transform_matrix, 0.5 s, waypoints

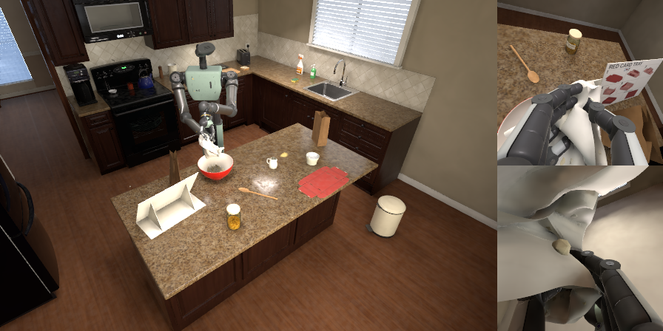R 779 105 1244, 84 28 46, -47 80 37, 0, tips 0 -11 139, 23 -7 144, 0 5 149, -23 -5 145. L 829 101 1292, 73 14 -67, 39 -89 24, 3, tips 0 10 145, 23 -5 148, 0 -11 148, -23 -33 146. Base. Camera 2543 367 2303, -81 1 -59, 1 100 0
right matrix: 0.261 -0.471 0.843 0.779 0.527 0.801 0.284 0.105 -0.809 0.370 0.457 1.244; gripper: 0.000; thumb: 0.000 -0.011 0.139; index: 0.023 -0.007 0.144; middle: 0.000 0.005 0.149; ring: -0.023 -0.005 0.145
left matrix: 0.559 0.388 0.732 0.829 0.439 -0.888 0.136 0.101 0.704 0.245 -0.667 1.292; gripper: 0.003; thumb: 0.000 0.010 0.145; index: 0.023 -0.005 0.148; middle: 0.000 -0.011 0.148; ring: -0.023 -0.033 0.146
base: 0.000 0.000 0.000

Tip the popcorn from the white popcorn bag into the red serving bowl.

right matrix: 0.259 -0.473 0.842 0.779 0.527 0.800 0.287 0.106 -0.809 0.370 0.457 1.245; thumb: 0.000 -0.010 0.140; index: 0.023 -0.008 0.142; middle: 0.000 -0.008 0.142; ring: -0.023 -0.009 0.142
left matrix: 0.559 0.388 0.733 0.829 0.440 -0.888 0.134 0.101 0.703 0.247 -0.667 1.292; gripper: 0.000; thumb: 0.000 -0.005 0.138; index: 0.023 0.005 0.143; middle: 0.000 0.003 0.143; ring: -0.023 -0.031 0.146
